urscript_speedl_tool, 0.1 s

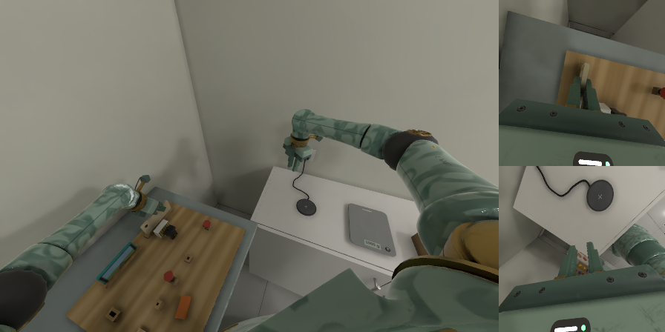R 185 477 529, -1 100 0, 49 1 -87, 20. L -371 599 402, 16 91 39, 93 -1 -36, 7. Base. Camera 1526, 0 67 74, 100 0 0

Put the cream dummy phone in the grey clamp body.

speedl(in_tool([0.000, 0.000, 0.000, 0.00, 0.00, 0.00]), a=5) # right
rq_move(209) # right
speedl(in_tool([0.048, 0.001, -0.112, 0.00, 0.00, 0.00]), a=5) # left
rq_move(255) # left
set_base([0.000, 0.000, 0.00])
